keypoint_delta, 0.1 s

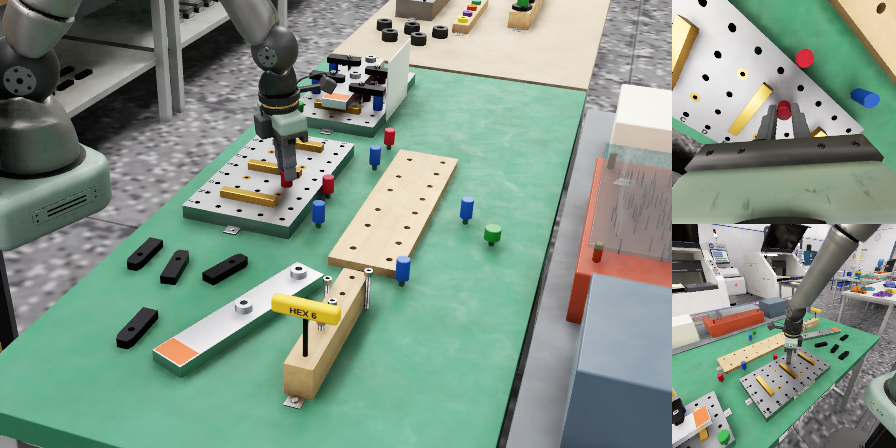R -67 674 1356, 9 100 4, 44 0 -90, 20. Base. Camera 1547, 1 50 87, 100 -3 0

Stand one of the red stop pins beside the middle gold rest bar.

R500501500493500513507500486 B500500500
